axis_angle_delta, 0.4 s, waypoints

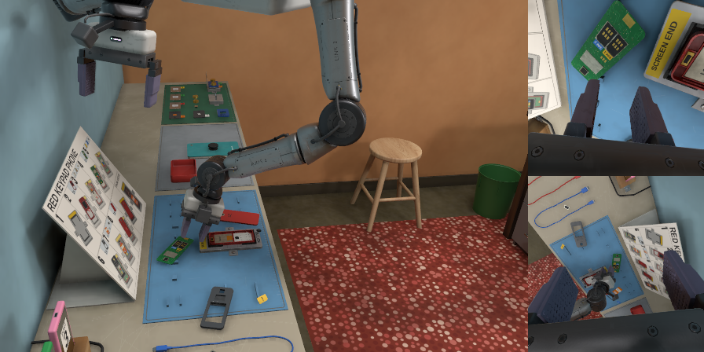R 527 168 517, 20 -3 -98, 52 -84 13, 94. L 291 71 69, 30 -19 -93, -67 65 -35, 36. Base. Camera 981 804 771, -71 -53 -48, -61 80 2

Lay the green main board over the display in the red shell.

right position: 0.0 0.0 0.0
left position: 4.7 -2.3 -0.5; rotation: 0.37 0.01 -0.93 28.1
base: 0.0 0.0 0.0
